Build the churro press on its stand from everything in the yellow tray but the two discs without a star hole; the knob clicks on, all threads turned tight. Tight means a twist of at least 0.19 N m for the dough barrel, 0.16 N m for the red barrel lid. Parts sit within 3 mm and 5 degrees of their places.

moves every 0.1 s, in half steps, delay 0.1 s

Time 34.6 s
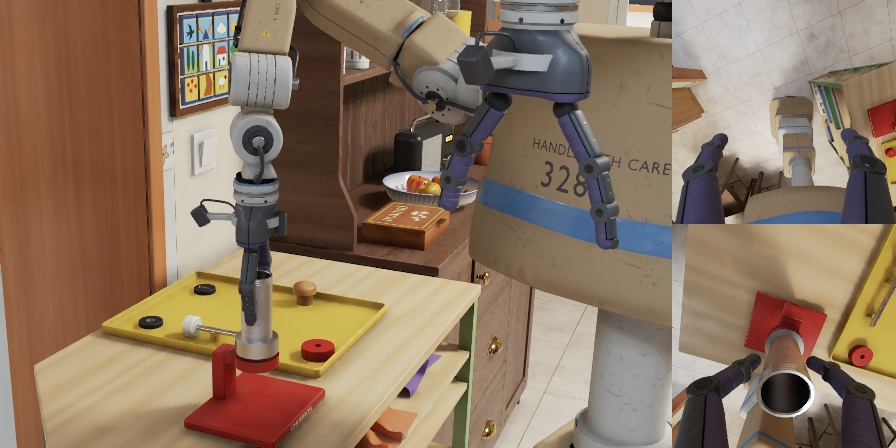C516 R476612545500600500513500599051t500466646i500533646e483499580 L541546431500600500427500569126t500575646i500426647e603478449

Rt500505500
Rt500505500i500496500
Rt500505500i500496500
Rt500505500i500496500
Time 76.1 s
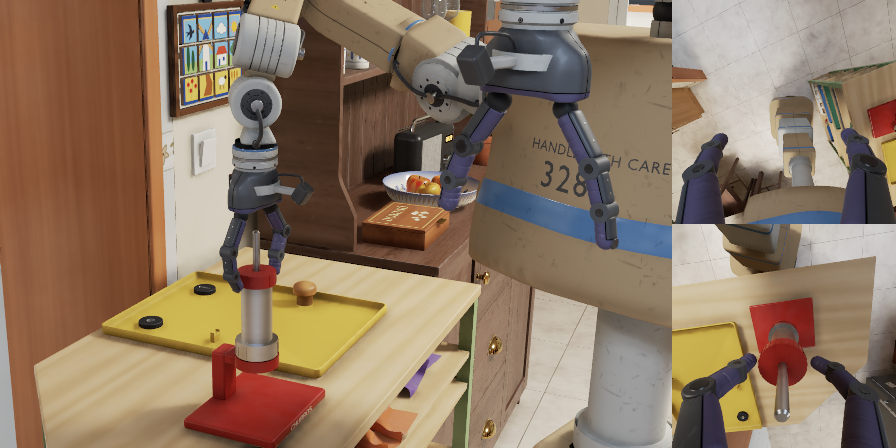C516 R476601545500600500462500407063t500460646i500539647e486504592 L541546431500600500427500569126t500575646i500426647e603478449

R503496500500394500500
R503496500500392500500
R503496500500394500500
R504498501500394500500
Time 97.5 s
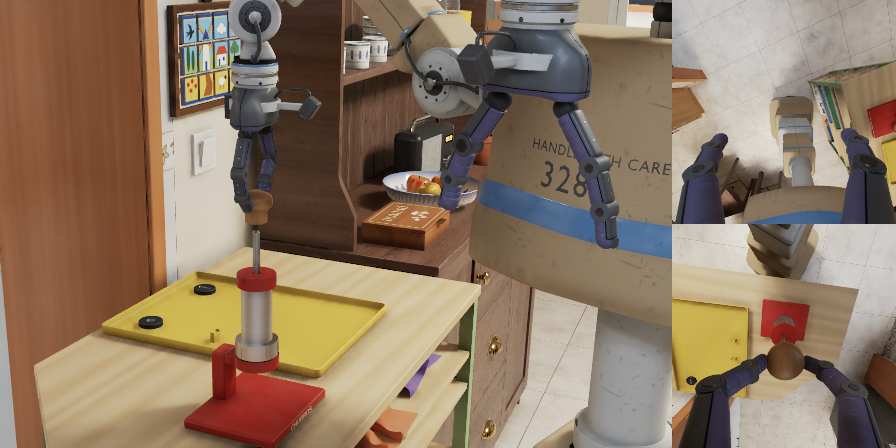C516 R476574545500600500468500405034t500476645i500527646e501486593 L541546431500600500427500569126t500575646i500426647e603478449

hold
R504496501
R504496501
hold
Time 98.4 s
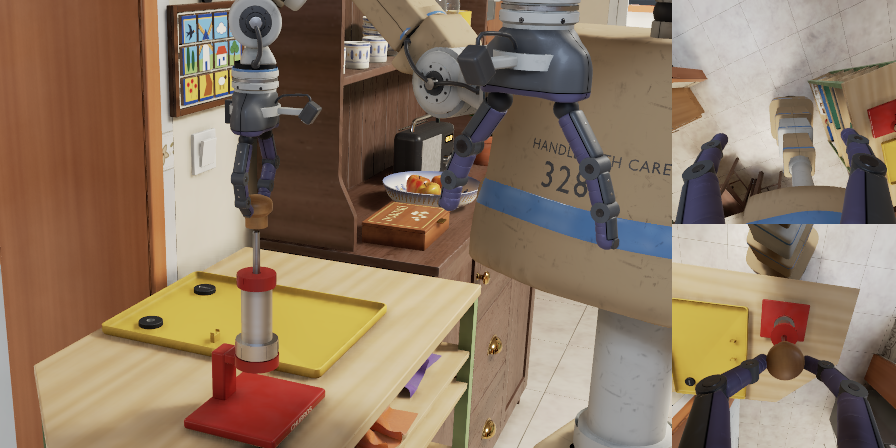C516 R476577546500600500468500405034t500476645i500527646e499488593 L541546431500600500427500569126t500575646i500426647e603478449

R504526501
R503526500
R503524500
R504528501
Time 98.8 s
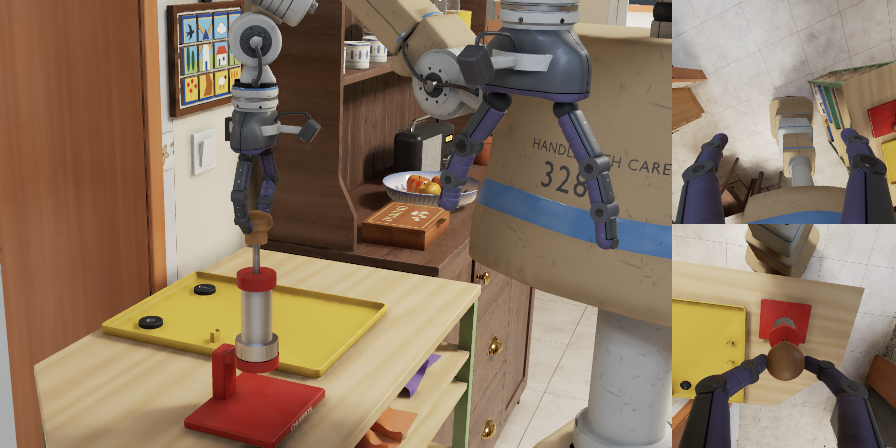C516 R476582546500600500468500405034t500476645i500527646e497490593 L541545431500600500427500569126t500575646i500426647e603478449

R504528501
R499498501500500500500
R499498501
hold
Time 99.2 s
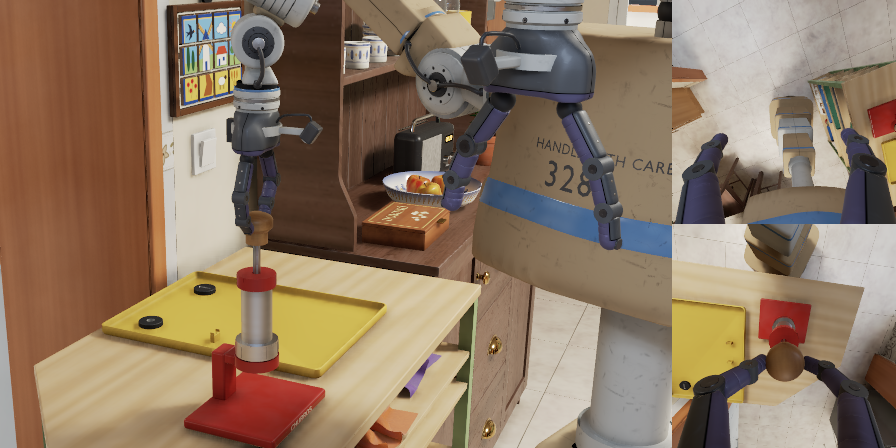C516 R476581546499600500468500405034t500475644i500526646e497490593 L541546431501600500427500569126t500575646i500426647e603478449

hold
hold
hold
R503500500
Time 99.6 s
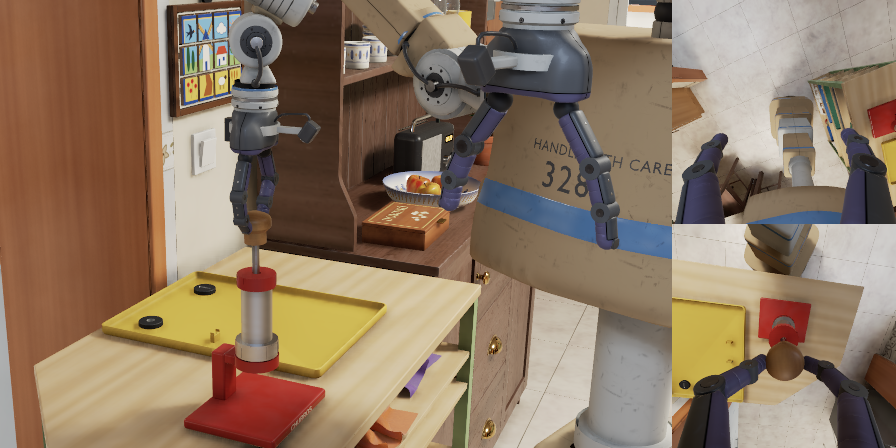C516 R476581546499600500468500405034t500475644i500526646e497490593 L541546431500600500427500569126t500575646i500426647e603478449

R504498501
R504496501
Rt500525490i500463483
R506494500t500508498i500488497
Rt500499500i500501500
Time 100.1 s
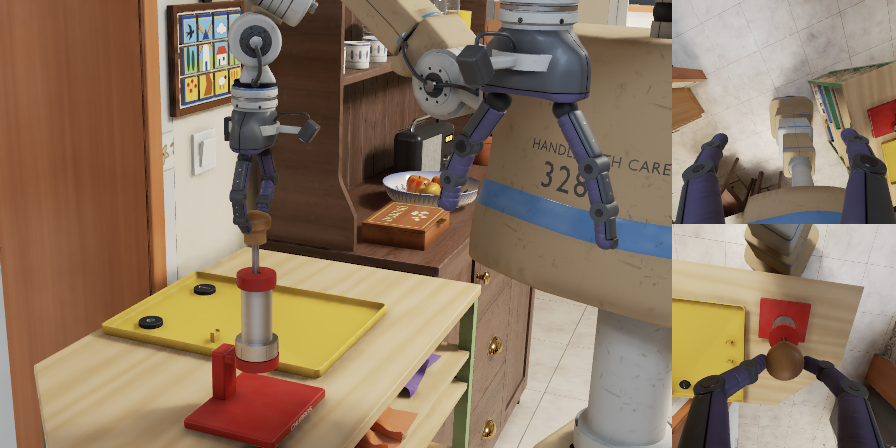C516 R476581546499600500468500405035t500474645i500527646e497489593 L541546431500600500427500569126t500575646i500426647e603478449

R503492500t500497500i500503500
R503488500t500495500i500505500
R504476499t500480501i500518500
R504462499t500470501i500529500
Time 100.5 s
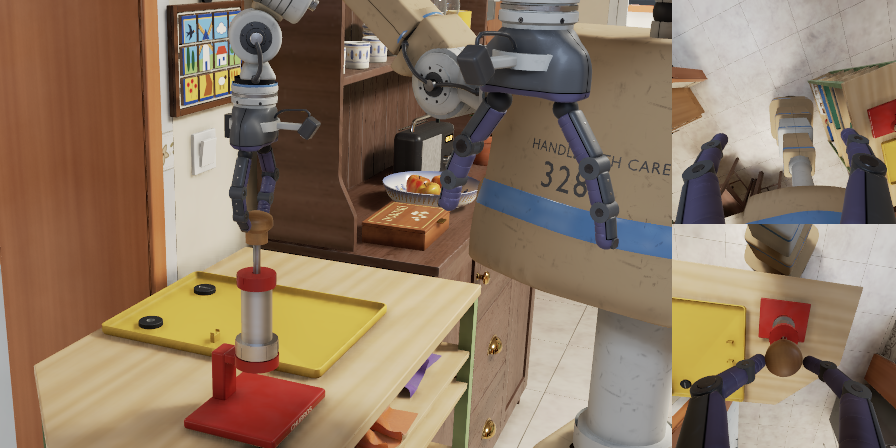C516 R476579546499600500468499405050t500466645i500534646e498488593 L541546431500600500427500569126t500575646i500426647e603478449

R504442501t500462501i500536500
R504428501t500471500i500530500
R503418500t500483499
R503414500
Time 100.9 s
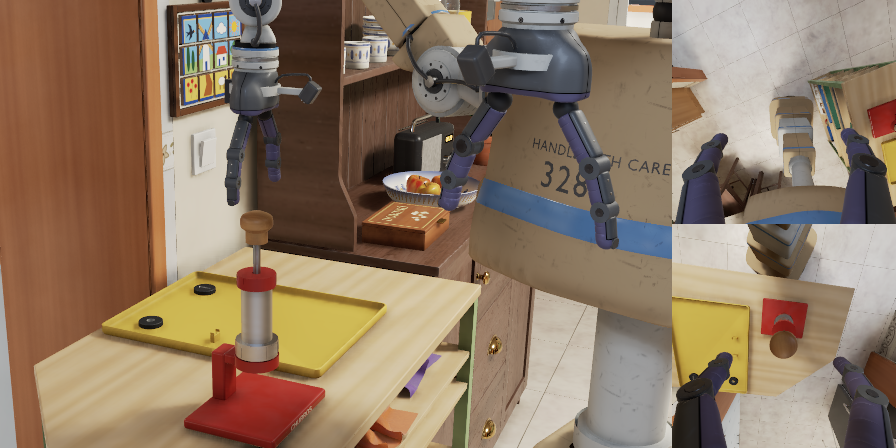C516 R476565546499600500468499405126t500427646i500572647e506482593 L541546431500600500427500569126t500575646i500426647e603478449

R503416500i500502500
R504428499
R504446499
R503466500
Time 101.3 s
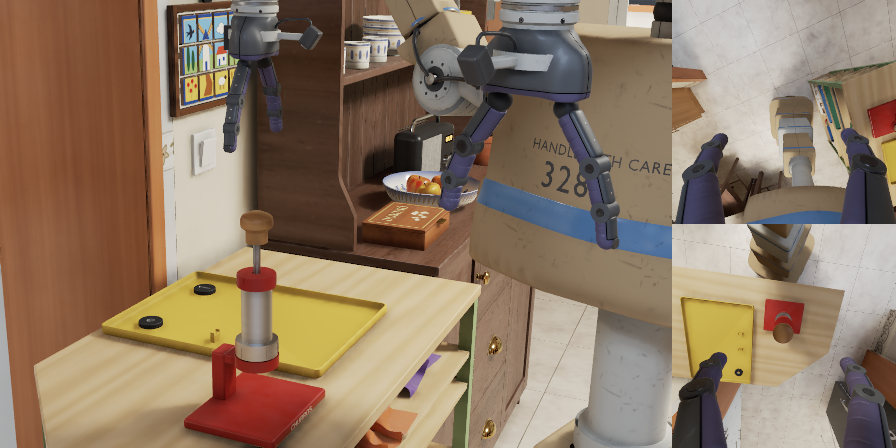C516 R476550546499600500468499405126t500425646i500574647e513476590 L541546431500600500427500569126t500575646i500426647e603478449

R503482500
hold
hold
hold
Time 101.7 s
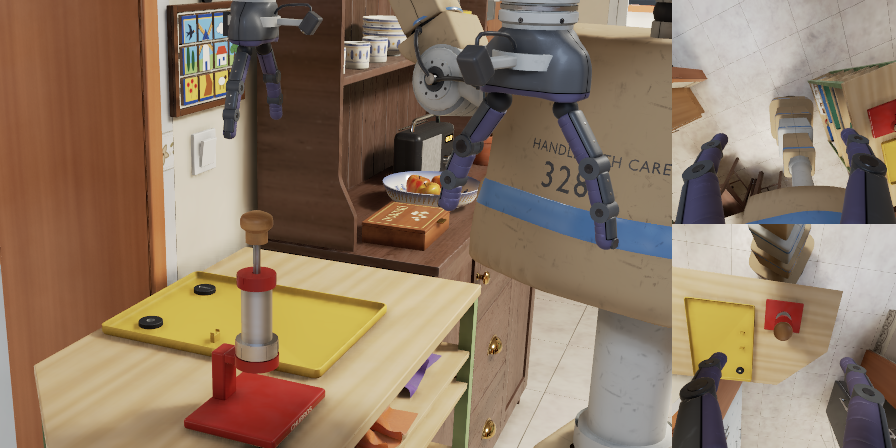C516 R476548546499600500468500405126t500425646i500574647e514475589 L541546431501600500427500569126t500575646i500426647e603478449

hold
R504498501
hold
hold
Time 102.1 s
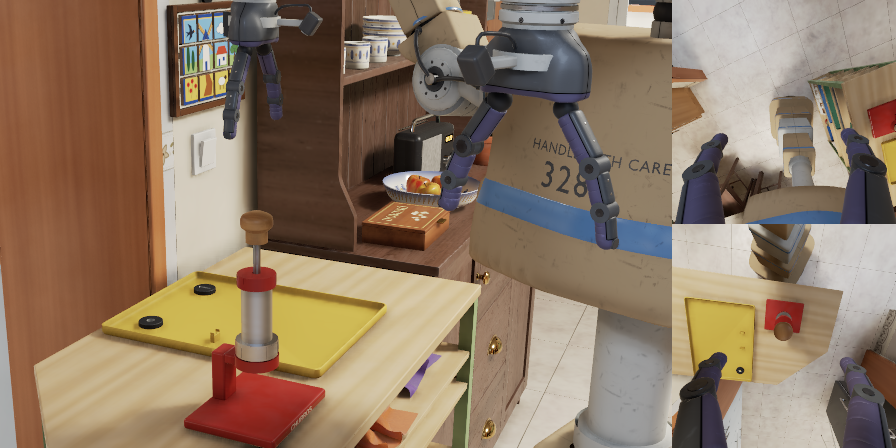C516 R476548546499600500468500405126t500425646i500574647e514475589 L541546431500600500427500569126t500575646i500426647e603478449

R503498500
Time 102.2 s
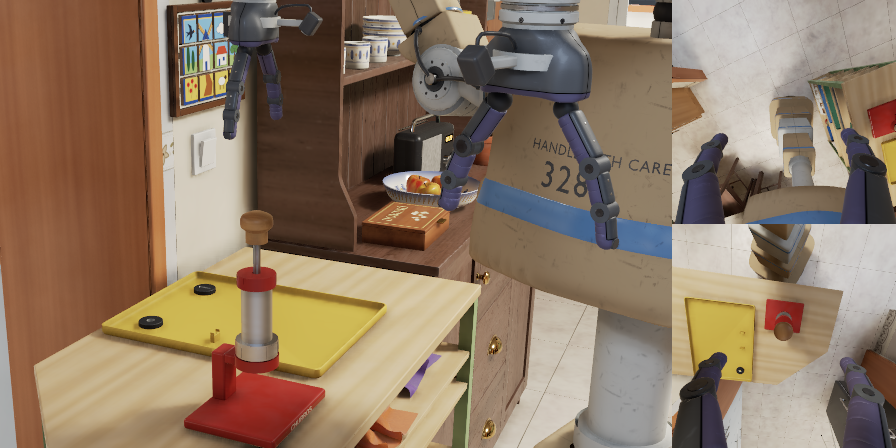C516 R476548546499600500468500405126t500425646i500574647e514475589 L541546431500600500427500569126t500575646i500426647e603478449

hold
hold
hold
hold
hold
hold
hold
hold
hold
R504498501
done
